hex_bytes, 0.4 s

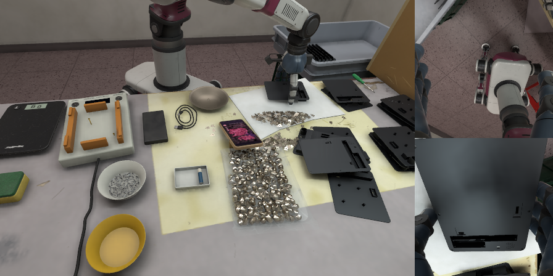R 313 469 723, 8 100 1, 2 -1 100, 108, tips 0 -65 145, 23 62 148, 0 61 147, -23 61 147. L 337 166 992, 0 100 0, -57 0 -82, 126, tips 0 76 145, 23 -74 147, 0 -74 147, -23 -74 147. Camera 489, 3 72 70, 100 -4 0

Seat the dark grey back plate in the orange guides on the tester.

800800800800800800427800800800800800800800800800800800800800800800800800800000800800800800800800800800800800800800
